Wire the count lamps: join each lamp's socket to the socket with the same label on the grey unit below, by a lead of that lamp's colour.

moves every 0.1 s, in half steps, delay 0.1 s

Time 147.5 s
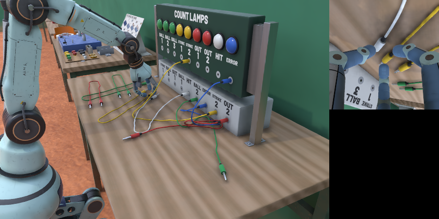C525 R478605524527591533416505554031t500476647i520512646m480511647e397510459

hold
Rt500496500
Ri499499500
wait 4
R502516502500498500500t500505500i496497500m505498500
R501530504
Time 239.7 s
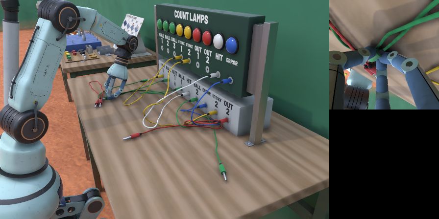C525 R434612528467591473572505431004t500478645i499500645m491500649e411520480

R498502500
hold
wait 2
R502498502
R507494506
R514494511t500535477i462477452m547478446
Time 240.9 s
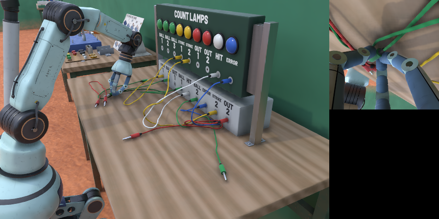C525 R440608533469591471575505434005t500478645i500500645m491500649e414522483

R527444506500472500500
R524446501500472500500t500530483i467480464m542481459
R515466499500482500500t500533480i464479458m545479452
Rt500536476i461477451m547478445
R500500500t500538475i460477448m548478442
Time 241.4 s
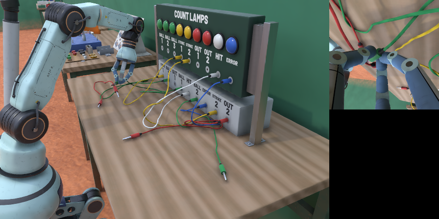C525 R447596534476591465588505453005t500478645i500500645m491500649e414523485

hold
hold
Rt500537475i461476448
hold
hold
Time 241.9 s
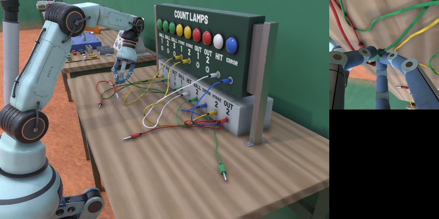C525 R447596534476591465588505453005t500479645i499501645m491500649e414523485

hold
R500500500500498500500m549478441
hold
Rt500527481i467481454m548485444
Rt500511493i487480472m536500464
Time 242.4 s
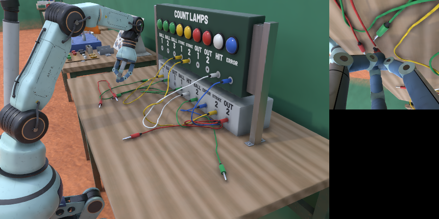C525 R447596534476591465589505454012t500500634i479501633m500479637e414523485

Rt500480517i531502519m492525514
Rt500481517m493524513
Rt500487516
Rt500493508
hold
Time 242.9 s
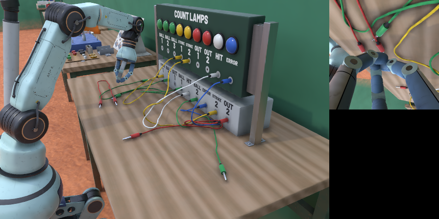C525 R447596534476591465589505454002t500497642i491506642m489491647e414523485

hold
Ri511496504
Ri510495503m509507498
Rt500496501i507494502m511506497
Rm512506497
Ri506494501m513505497
Rt500488503i516499504m502511499
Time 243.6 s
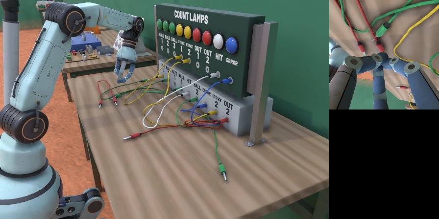C525 R447596534476591465589505454000t500499643i493508643m489494647e414523485

Rt500479502i519501504m498514500
Rt500478502
Rt500476502i510501502
Rt500482501
Ri501499500
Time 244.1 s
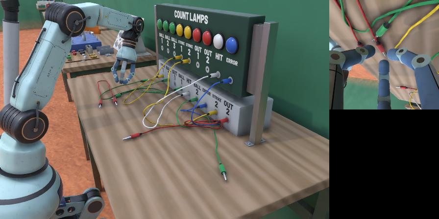C525 R447596534476591465589505454021t500472646i511508647m487507647e414523485

Rm500500499
Rt500499500
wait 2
R498488498500498500500
R497478495500494500500
R495478493500484500500
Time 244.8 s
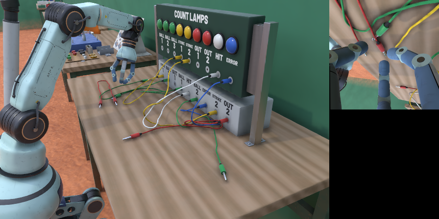C525 R447595534477591465589505455027t500464646i512507647m487507646e414523485

R494484489500476500500
R493492486500472502500
R493498484500470502500
R493502484500468500500
R491506484500468500500
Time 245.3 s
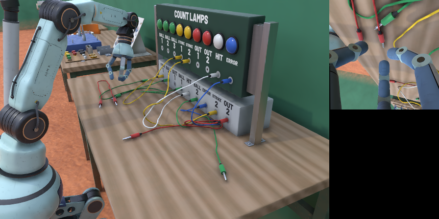C525 R446591530484590460597506475027t500464646i512507647m487507646e411520482

R491508484500468500500
R491512484500470500500
R491516484500470500500
R493520484500470500500
R493524484500470500500
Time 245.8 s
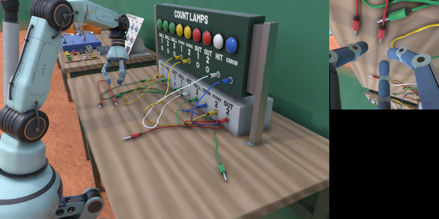C525 R444594526497590458600505505027t500464646i512507647m487507646e406517478

R491526486500470500500
R492528488500474500500
R496530491500478500500
R497530495500486500500
R498526498500492500500
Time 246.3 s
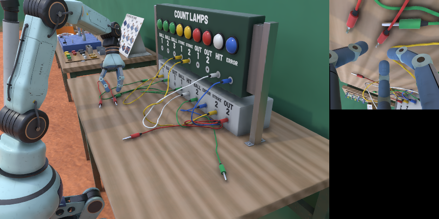C525 R442602522508590458595505531027t500464646i512507647m487507646e404515474

R500516498
hold
hold
hold
R502516500500502500500t500505500i496497500m504498500
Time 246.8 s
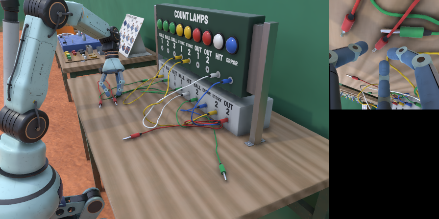C525 R442605522510590458594505534027t500464646i512507647m487507646e404515475

R504532501500504500500
R504536501t500505500i496497500
R500530500t500505500i495497500m504498500
R500516500t500505500i495497500m504498500
R500508500t500505500m504498500
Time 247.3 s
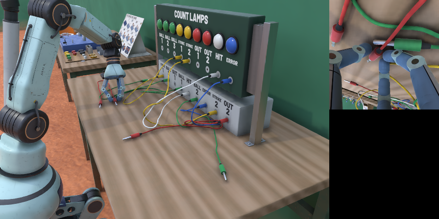C525 R443612522509590458594505532013t500471646i504503645m491505647e406517477

Rt500505500m506497499
Rt500505500
Rt500501500m505498499
Rt500515493i483490487m522488484
Rt500530483i468481467m537480464
